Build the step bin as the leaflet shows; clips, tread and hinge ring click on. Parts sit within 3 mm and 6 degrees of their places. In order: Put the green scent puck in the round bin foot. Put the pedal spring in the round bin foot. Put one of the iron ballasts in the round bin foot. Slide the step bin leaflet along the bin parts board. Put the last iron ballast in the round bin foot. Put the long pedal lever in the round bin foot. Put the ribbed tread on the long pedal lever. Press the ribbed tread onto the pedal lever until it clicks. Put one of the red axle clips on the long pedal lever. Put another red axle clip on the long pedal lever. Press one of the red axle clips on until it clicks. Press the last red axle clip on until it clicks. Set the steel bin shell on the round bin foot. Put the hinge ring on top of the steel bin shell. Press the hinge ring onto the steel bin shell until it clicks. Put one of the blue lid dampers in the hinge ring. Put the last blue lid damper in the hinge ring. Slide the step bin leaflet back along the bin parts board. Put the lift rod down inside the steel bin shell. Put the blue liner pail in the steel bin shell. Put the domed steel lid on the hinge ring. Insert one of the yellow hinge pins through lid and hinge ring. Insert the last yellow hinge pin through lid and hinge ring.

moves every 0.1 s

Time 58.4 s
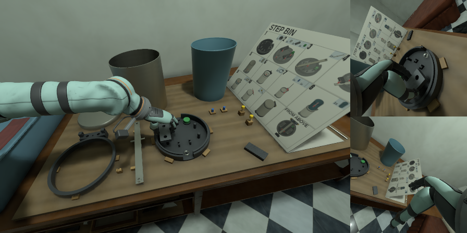C543 R565508271500600500525500597081t513490603i518589604m503590605e613499209 L484584322497598518401500483030t512484604i517442606m504441605e394526286

hold
L501499500
hold
L501498499
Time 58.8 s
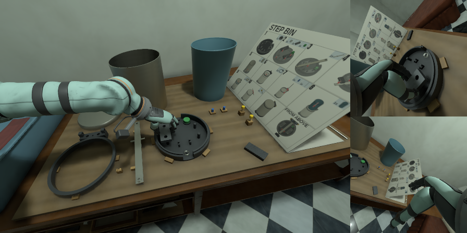C543 R565508271500600500525500597081t513490603i518589604m503590605e613499209 L484584322497598517401500483030t512484604i517442606m504441605e395526286

hold
hold
L500499499499499500500
L501500500498499500500
L501501500498499500500
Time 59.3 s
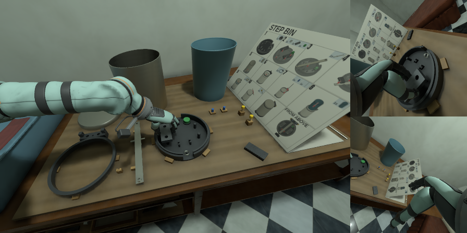C543 R565508271500600500525500597081t513490603i518589604m503590605e613499209 L484584322497599516402500482030t512484604i517442606m504441605e395526287

L501501499
L500502499
L500503499500500500500
hold
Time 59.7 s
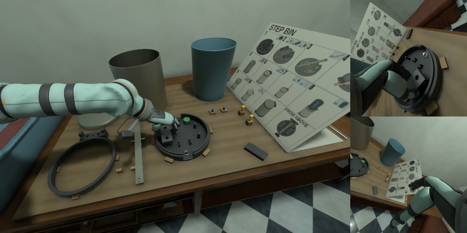C543 R565508271500600500525500597081t513490603i518589604m503590605e613499209 L484587322497599515402500482030t512484604i517442606m504441605e396527288

L500499498
hold
L500498499
L500499499
L500502499
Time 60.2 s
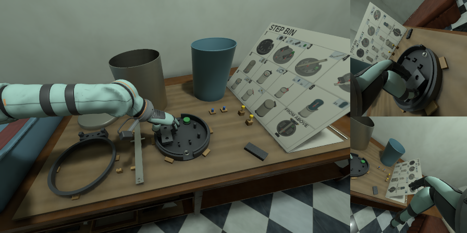C543 R565508271500600500525500597081t513490603i518589604m503590605e613499209 L484587322497599515402500482030t512484604i517442606m504441605e396527288

L500505499
L500506499
L500505498
L500502498500500500500
